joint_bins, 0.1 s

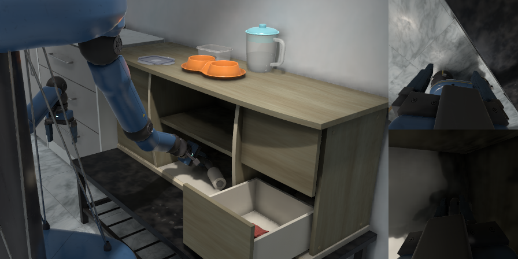R joints 9 26 39 -57 -24 -16, 694 -384 36, 68 -45 -58, 44 -39 81, 30. L joints -9 11 103 0 -114 9, 488 153 165, 0 0 -100, 0 -100 0, 94. Torso joints 325. Base. Camera -1096 -728 878, 91 19 -36, 21 -98 0

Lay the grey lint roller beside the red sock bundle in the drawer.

126 123 139 132 114 130 131 128 128 128 128 128 128 255 128 128 128 128
